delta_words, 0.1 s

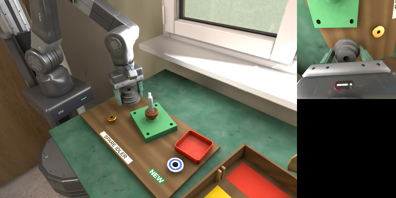R -110 436 589, 0 100 0, -87 0 -49, 77. Camera 482, -5 60 79, 100 9 0

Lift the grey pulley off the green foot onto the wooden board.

R down 1 close 10
